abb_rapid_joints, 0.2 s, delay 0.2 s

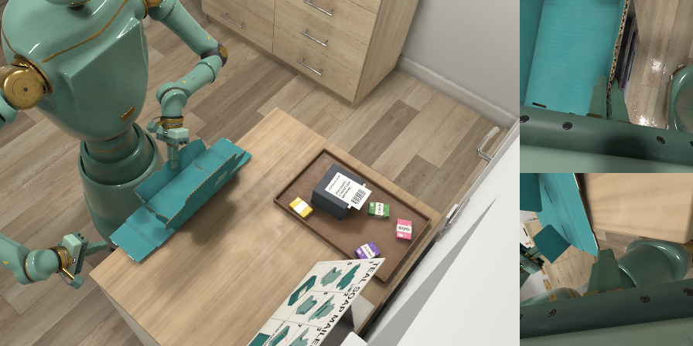R joints 35 84 -66 94 -46 60 -48, 369 -368 807, 16 78 -60, 1 -61 -79, 0. L joints 42 23 -71 124 51 -87 5, 371 -48 832, 33 -53 -78, -89 10 -44, 3. Torso joints 289. Base. Camera 1039 -605 2061, -29 46 -84, 83 56 2
T_ROB_R: MoveAbsJ [34.8,83.9,-65.7,93.8,-45.9,59.7,-48.1], vmax, fine, tool0;
T_ROB_R: g_MoveTo 0.0;
T_ROB_L: MoveAbsJ [42.4,22.9,-71.0,123.8,50.7,-87.3,5.0], vmax, fine, tool0;
T_ROB_L: g_MoveTo 2.6;
Set_torso [289.1];
Set_base [0.0,0.0,0.0];

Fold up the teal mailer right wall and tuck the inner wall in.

T_ROB_R: MoveAbsJ [26.4,79.1,-65.4,96.5,-30.3,45.6,-68.2], vmax, fine, tool0;
T_ROB_L: MoveAbsJ [38.1,24.5,-73.9,126.2,35.2,-82.5,3.0], vmax, fine, tool0;
T_ROB_L: g_MoveTo 0.0;
Set_base [0.1,0.1,0.0];
